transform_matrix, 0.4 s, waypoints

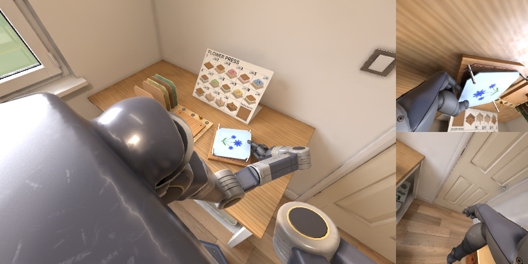R 421 -257 1054, 0 0 -100, 100 0 0, 96, tips 15 -12 123, 21 106 124, 4 106 125, -13 107 122, -28 104 102. L 526 324 864, -5 99 -12, -11 11 99, 4, tips 16 -33 125, 15 -61 126, 7 -43 70, -10 -41 62, -22 -40 55. Base. Head 58 50. Camera 75 66 1506, 34 54 -77, 85 -53 0
right matrix: 0.000 1.000 -0.003 0.421 1.000 0.000 0.000 -0.257 0.000 -0.003 -1.000 1.054; gripper: 0.096; thumb: 0.015 -0.012 0.123; index: 0.021 0.106 0.124; middle: 0.004 0.106 0.125; ring: -0.013 0.107 0.122; little: -0.028 0.104 0.102
left matrix: -0.992 -0.112 -0.051 0.526 -0.063 0.110 0.992 0.324 -0.105 0.988 -0.116 0.864; gripper: 0.004; thumb: 0.016 -0.033 0.125; index: 0.015 -0.061 0.126; middle: 0.007 -0.043 0.070; ring: -0.010 -0.041 0.062; little: -0.022 -0.040 0.055
base: 0.000 0.000 0.000
head: 1.010 0.873

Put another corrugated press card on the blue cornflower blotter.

right matrix: 0.000 1.000 -0.001 0.421 1.000 0.000 0.000 -0.257 0.000 -0.001 -1.000 1.054
left matrix: -0.992 -0.112 -0.051 0.544 -0.063 0.110 0.992 0.305 -0.106 0.988 -0.116 0.865; gripper: 0.005; thumb: 0.015 -0.033 0.125; middle: 0.007 -0.043 0.074; ring: -0.010 -0.040 0.066; little: -0.021 -0.040 0.059
